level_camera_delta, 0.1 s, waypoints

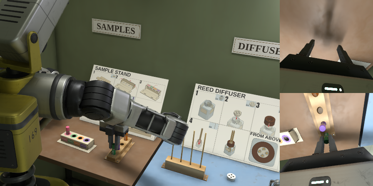R -76 718 1027, 0 100 0, 92 0 -40, 15. L -394 721 1288, 0 100 0, 40 0 92, 75. Base. Camera 782, 2 41 91, 100 -5 0

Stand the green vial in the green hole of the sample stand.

R500479500500500500494 L500500500500500499500 B500500500
